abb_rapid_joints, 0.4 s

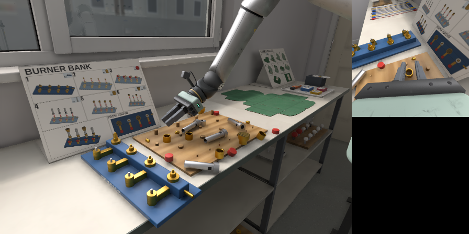R joints 71 56 5 97 86 49 32, 428 -480 84, 83 6 -56, 7 -100 1, 24. Torso joints 543. Base. Camera 655 156 358, -35 -86 -36, -93 37 1
MoveAbsJ [71.1,56.4,4.6,97.0,86.4,49.0,32.5], vmax, fine, tool0;
g_MoveTo 24.2;
Set_torso [542.8];
Set_base [0.0,0.0,0.0];

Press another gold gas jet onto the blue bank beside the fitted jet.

MoveAbsJ [68.3,47.0,-6.5,106.9,78.2,37.9,44.8], vmax, fine, tool0;
